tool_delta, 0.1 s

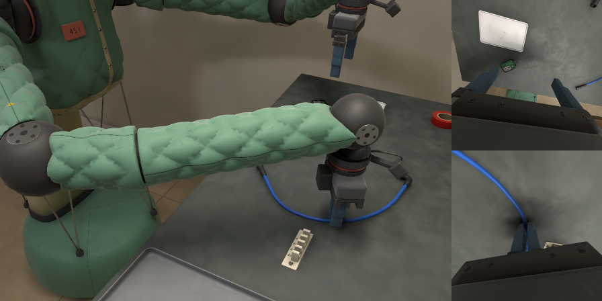R 208 548 576, 0 100 0, -3 0 -100, 6. L 277 391 934, 0 100 0, -47 0 -88, 110. Camera 560, 0 57 82, 100 -1 0

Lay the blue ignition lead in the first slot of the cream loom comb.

R500501488500500500494 L500500500500500500500
